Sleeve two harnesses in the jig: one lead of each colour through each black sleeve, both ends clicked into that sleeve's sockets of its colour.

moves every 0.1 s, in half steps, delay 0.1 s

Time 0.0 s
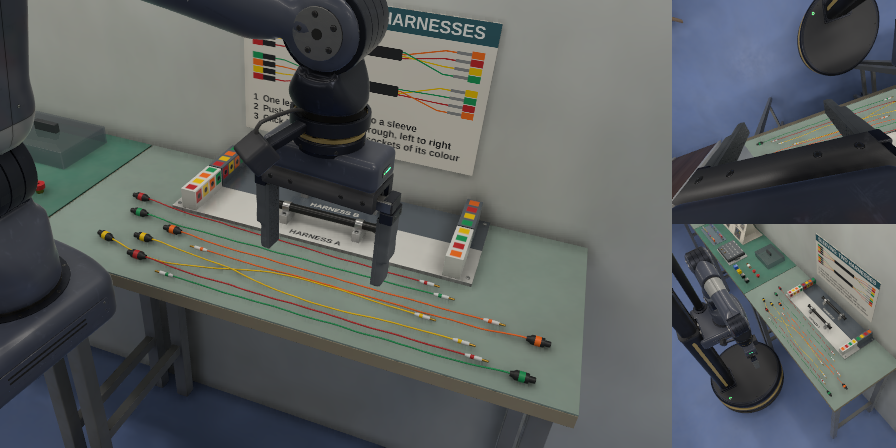C534 R502596375499600500410499544110e426516404

hold
B500496500
B502487500
R502500499 B504474500
B505461500
B506452500
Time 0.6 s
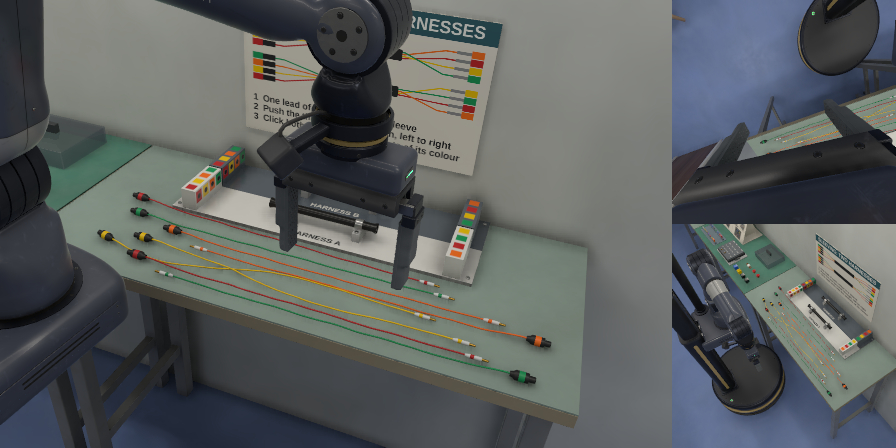C534 R509595372499600500410499544110e431516403

B507444500
B508439500
B508437500
B508439501
B507443501
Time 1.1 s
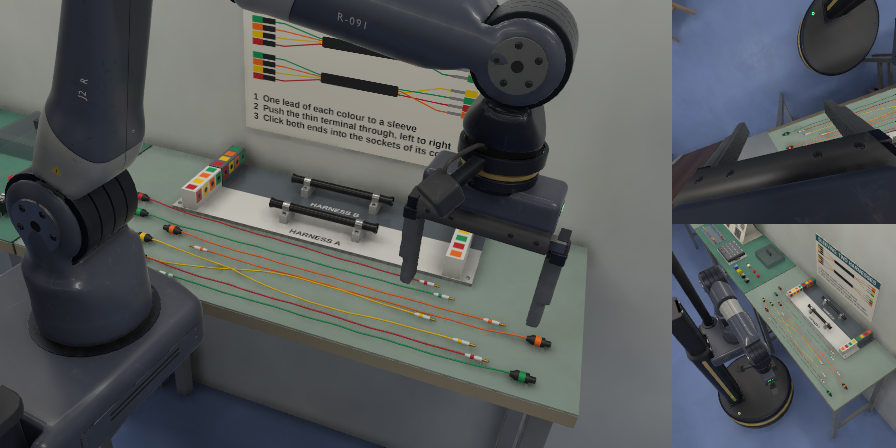C534 R539596362499600500410499544110e460516393

B506452500
B505462500
B503474500
B501487500
hold
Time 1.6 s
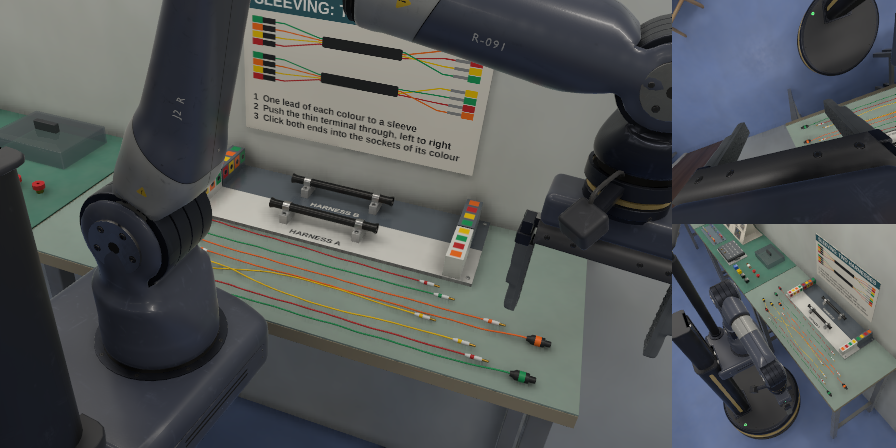C534 R560596355499600500410499544110e483516385

hold
hold
hold
hold
R498508501e498510501
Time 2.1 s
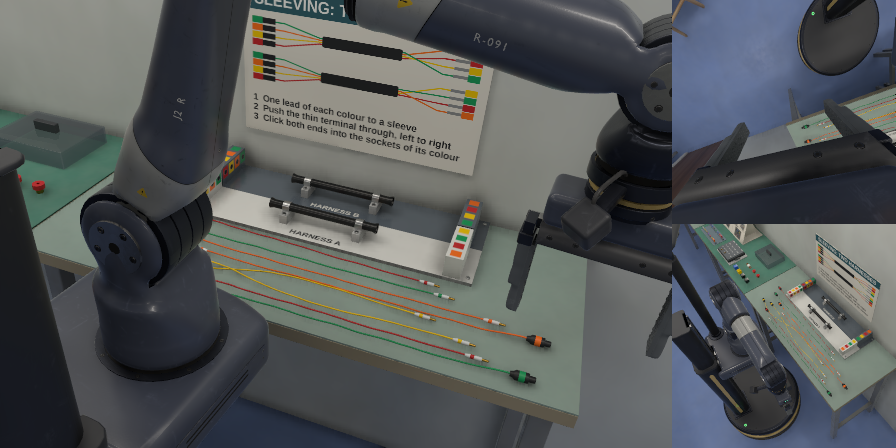C534 R560596355499600500410499544110e484516384

R498524501e498526501
R499540503e500538500
R499550503e502542499
R498552501e502544499
R500544500e500544500
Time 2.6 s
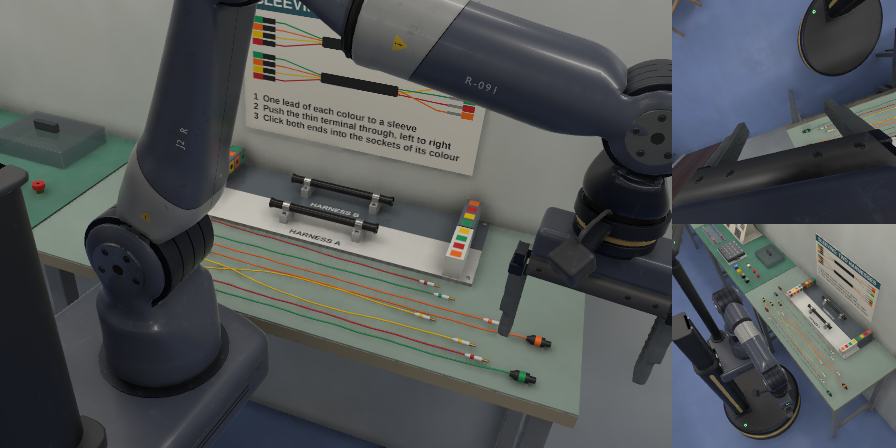C534 R560606355499600500410499544110e484523384

R500538500e500542500
R498540501e500540500
R498536501e498540501
R501520502e496534501
hold
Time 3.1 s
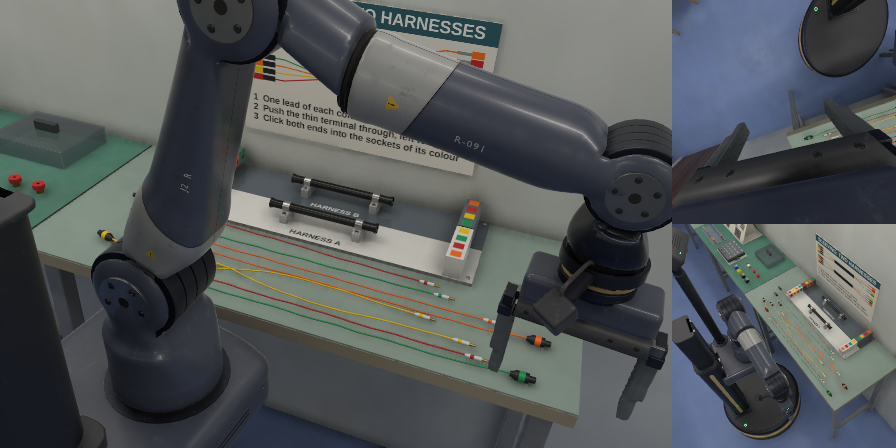C534 R560616355499600500410499544110e484534384

hold
R498500501
hold
hold
R497506514500494500460
